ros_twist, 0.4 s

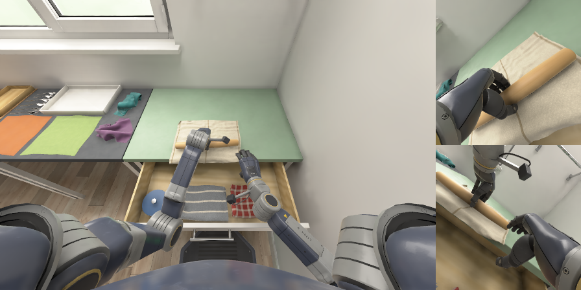R 418 -101 837, 56 10 -82, 81 14 57, 75, tips 15 2 125, 21 92 126, 4 92 125, -13 92 121, -27 94 107. L 544 53 824, 8 0 -100, -100 1 -8, 36, tips 16 -21 124, 20 -72 125, 4 -71 125, -13 -71 121, -28 -67 109. Base. Head 0 54. Camera 105 -1 1426, 58 0 -81, 0 -100 0

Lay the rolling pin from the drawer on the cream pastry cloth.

right_twist: {linear: {x: 0.000, y: 0.000, z: 0.000}, angular: {x: 0.00, y: 0.00, z: 0.00}}
right_gripper: {position: 0.075}
right_thumb: {thumb_x: 0.000, thumb_y: 0.000, thumb_z: 0.000}
right_index: {index_x: 0.000, index_y: 0.000, index_z: 0.000}
right_middle: {middle_x: 0.000, middle_y: 0.000, middle_z: 0.000}
right_ring: {ring_x: 0.000, ring_y: 0.000, ring_z: 0.000}
right_little: {little_x: 0.000, little_y: 0.000, little_z: 0.000}
left_twist: {linear: {x: 0.000, y: 0.000, z: -0.010}, angular: {x: 0.00, y: 0.00, z: 0.00}}
left_gripper: {position: 0.021}
left_thumb: {thumb_x: 0.000, thumb_y: 0.000, thumb_z: 0.000}
left_index: {index_x: 0.000, index_y: 0.000, index_z: 0.000}
left_middle: {middle_x: 0.000, middle_y: 0.000, middle_z: 0.000}
left_ring: {ring_x: 0.000, ring_y: 0.000, ring_z: 0.000}
left_little: {little_x: 0.000, little_y: 0.000, little_z: 0.000}
cmd_vel: {linear: {x: 0.000, y: 0.000}, angular: {z: 0.000}}
head: {pan: 0.00, tilt: 0.00}
